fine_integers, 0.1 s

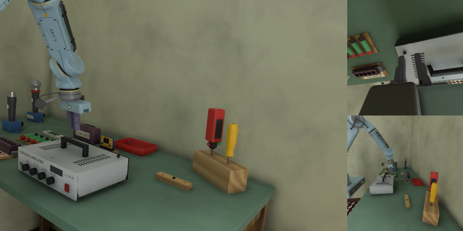R 521 106 126, 13 0 -99, -2 -100 0, 19. Base. Camera -45 -663 352, 82 55 -18, 57 -82 10
52068,10608,12591,31331,-235,2105,1878,0,0,0

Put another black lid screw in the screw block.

51610,11731,10890,31355,-215,2081,1878,2,-20,0
